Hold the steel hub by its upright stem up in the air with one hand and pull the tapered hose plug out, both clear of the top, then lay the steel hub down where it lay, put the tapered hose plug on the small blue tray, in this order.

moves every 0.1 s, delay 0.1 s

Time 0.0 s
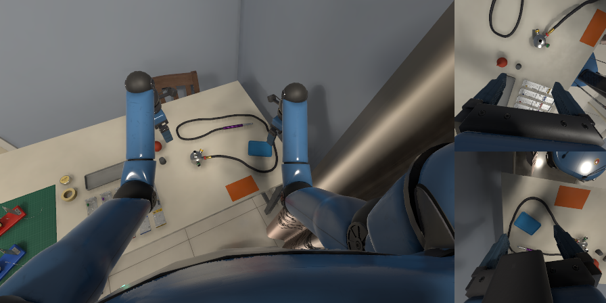C559 R557676373499600504427502432094e555644295 L443661369501600506556504417094e446630291

hold
R497500500501499500500 L501502500501500499500
R493502500502497499491 L503506500501500498493
R485504499505493498500 L505513501503499496500
R477506498508489497492 L507520502505499493493
R472508498509487497500 L509524502506499491500
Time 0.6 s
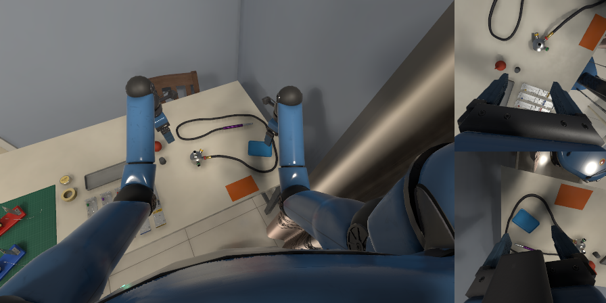C559 R552678373501600509432507427078e553645293 L445666370506599509557504418081e446631289

R469508499510485497492 L510527502506499490494
R467508499511485496500 L511528503507499490500
R467509499511485496492 L511527503507499490494
R468509499510485497500 L511527503507499489500
R468508498510485497492 L511527503507499489494
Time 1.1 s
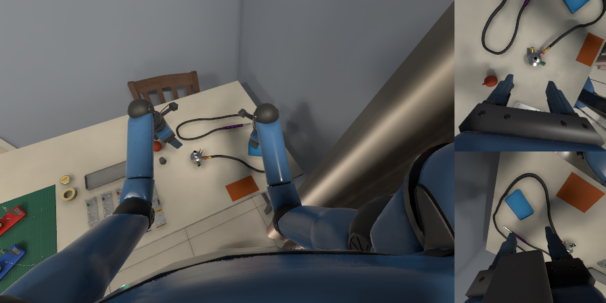C559 R535683373503596528456527414061e549649282 L451681372524595521559503419068e444637281

R467508498511484496500 L511528503507499490500
R466508499511484496492 L511528503507499490493
R466508499511485497500 L511527503507499490500
R467508498511485497493 L511527503507499490495
R468508498510485497500 L510525503507499490500
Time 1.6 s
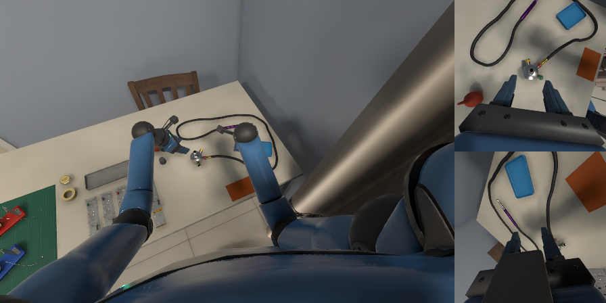C559 R517687372498588547484546413039e547651273 L457696373541585533561501421050e443641275

R469507498509486497500 L509524503506499491500
R475506499508489498500 L508519502505499493500
R483504499506492498500 L505513501504499495500
R491502499503496499500 L502507500502499497500
R497500499501498500497 L501502500501500499497
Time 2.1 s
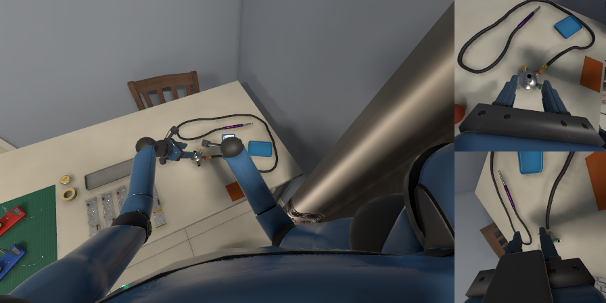C559 R503690371492581558505559419038e547652268 L461707374551575541562500422050e442642274

L501500500500500500497
hold
R500500500
L500499500500500500497
hold
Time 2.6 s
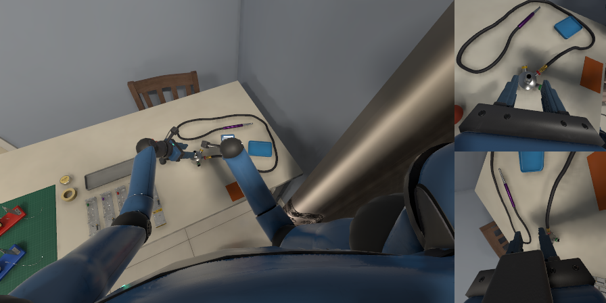C559 R503690371491581559505559420035e547652267 L461707375551575541563500422047e442642274

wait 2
L501503500500499500500
L501507501500497500500
L503512503500495500500
L505515505500495500494
L507517507500496500500
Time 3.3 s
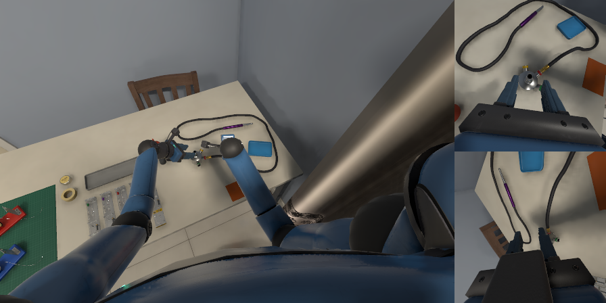C559 R503690371491581559505559420035e547652267 L462710375550575543566500425047e443641274

L509517508500498501490
L509517509
L508515509500500500489
L506511506
L504507503
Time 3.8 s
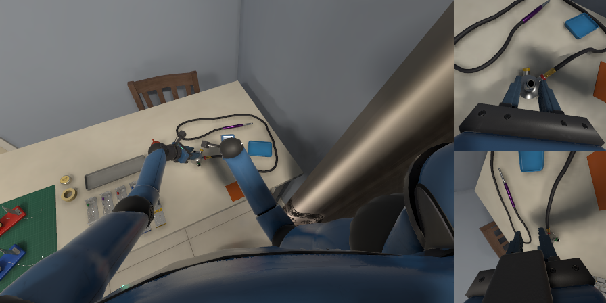C559 R503690371491581559505559420035e547652267 L466719380548575545568500427036e444635284

L502503501
hold
hold
L500500499500500500464
hold
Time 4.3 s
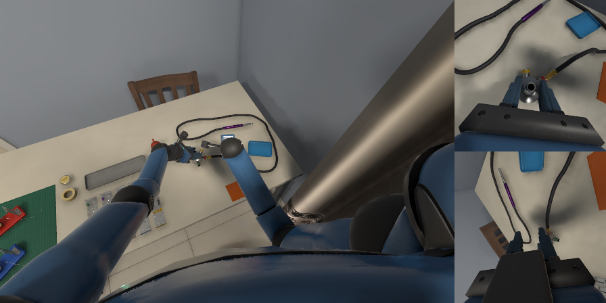C559 R503690371491581559505559420035e547652267 L467721381548575545568500427036e444632288

L500500500
hold
hold
hold
hold
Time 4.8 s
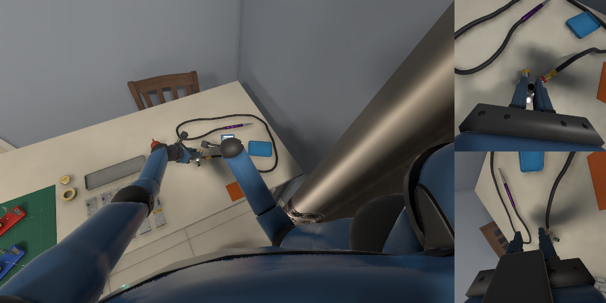C559 R503690371491581559505559420035e547652267 L467721381548575545568500427017e444632288

hold
R496501500501499500500 L500494501
R492503501503496499500 L500487501500499500500
R486505501506492498500 L499475503500498500500
R480507500507490498500 L499465503501497500500
R476508500509488498500 L498461504501496499500
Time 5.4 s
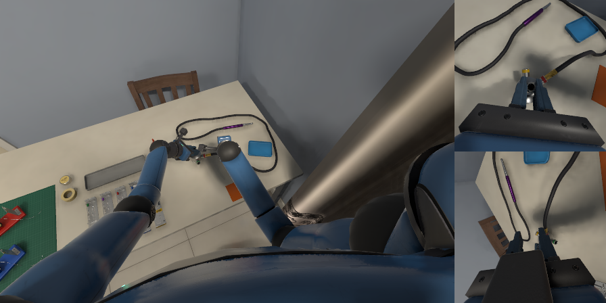C559 R498692372488577562513563424035e547652266 L467715381547576545570500428017e445636282

R474508501510487498500 L498463504501496499500
R476508501509487497500 L499471505501497500500
R478507501508488497500 L500481504500498500500
R483506500506491499500 L500491502500499499500
R489504500504494500500
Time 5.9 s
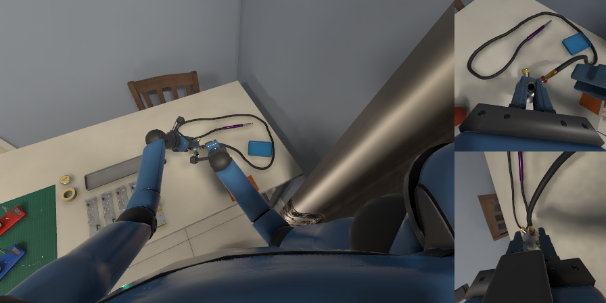C559 R485697373476568570532573440035e545652266 L467700383544576548574500432017e446640277

R495501499
hold
hold
hold
hold
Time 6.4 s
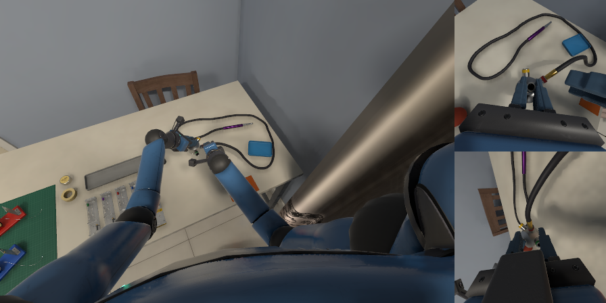C559 R483698373474566570534575443035e545652266 L466700383544576548574500432017e446640277

hold
R500501502500500500497
R500504506500500500495
R499508510
R499511514
R499512515
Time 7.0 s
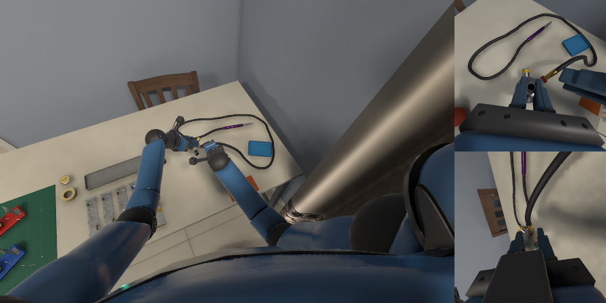C559 R483701376474566570534575443030e544652269 L466700383544576548574500432017e446640277

R499512515500500500497
R499509511
R499505507
hold
hold
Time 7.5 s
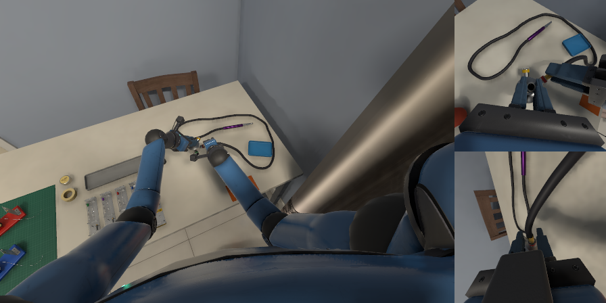C559 R482706383474566570534575443027e540650275 L466700383544576548574500432017e446640276

hold
R500499499501500500473
hold
hold
hold
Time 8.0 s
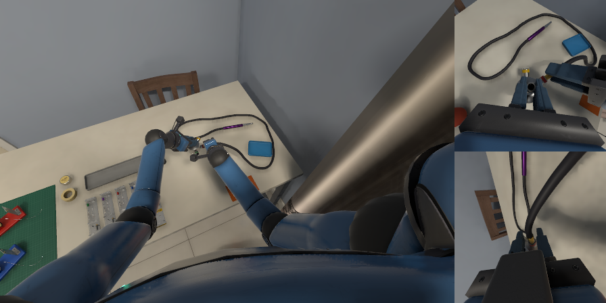C559 R482706383474565571534575443027e540650275 L466700383544576548574500432017e446640277

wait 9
R501499499
hold
hold
R502498499
R505497499
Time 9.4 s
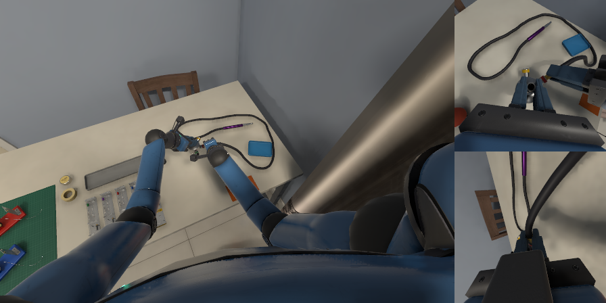C559 R482706383474565571534575443012e540650275 L467700383544576548574500432017e446640277

R507496499
R509496499
R511495499
R514494499500501500500
R514493499
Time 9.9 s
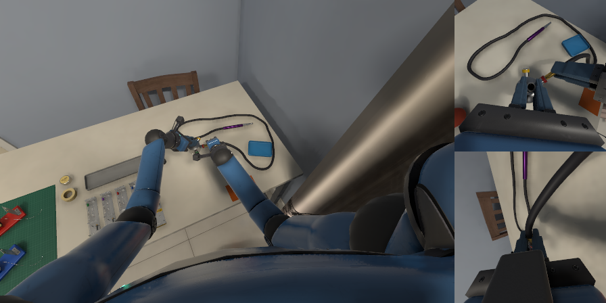C559 R486704382473566571534575443012e542650274 L466700383545576548574500432017e446640277

R514493499
R513493499
R511494499
R506496500
hold
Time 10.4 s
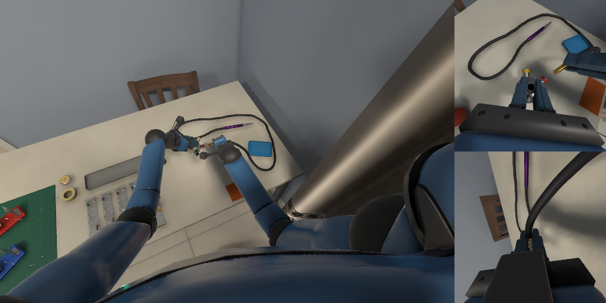C559 R493701382473566571534575443012e545651271 L466700383544576548574500432017e446640277

hold
R507501501 L500503498
R515504502499499500500 L500509497500501500500
R526508504 L501518496500503500500
R535511506498499500500 L502525495500503500500
